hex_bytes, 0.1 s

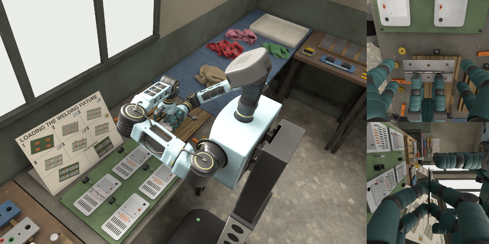R 30 974 964, -57 0 -82, 0 -100 0, 0, tips 19 -4 130, 19 7 130, -19 6 131, -19 -5 130. L 20 953 950, 1 100 -1, -82 2 57, 92, tips 19 54 131, 19 -54 131, -19 -54 131, -19 54 131. Base. Camera 1139, 7 70 71, 99 -10 0

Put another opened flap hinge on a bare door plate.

800800800800800800FFF8008008008008008008008008008008008007FD80080C8008008002B3800800800800800800800800800800800800800800800
